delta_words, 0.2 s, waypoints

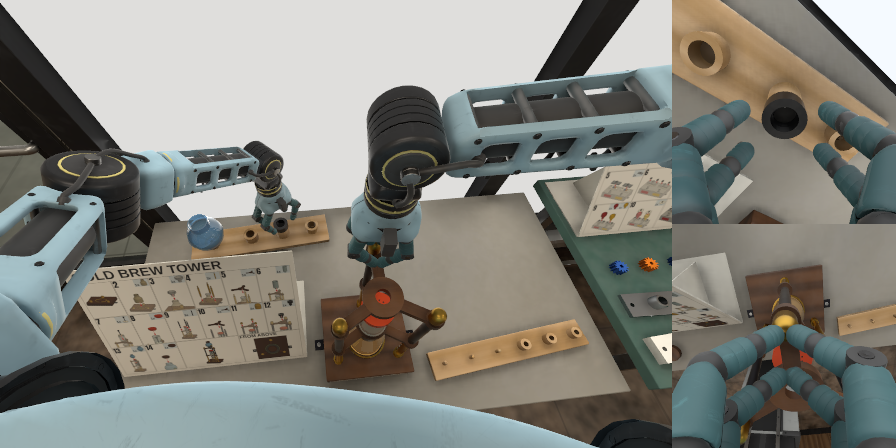R 61 406 204, 0 100 2, 100 0 -3, 1, tips 18 -7 130, 19 10 131, -19 8 130, -19 -5 130. L -154 684 437, 0 100 0, 72 0 69, 48, tips 19 32 130, 19 -32 131, -19 -32 132, -19 32 131. Base. Camera 776, 0 85 52, 100 0 0

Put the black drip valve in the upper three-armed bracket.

R right 1 down 12 tipnear 1 close 1t500506498i500491497m500494498r500505497 L down 1 away 2 tipaway 0 open 1t500500500i500500500m500500500r500500500 B500500500
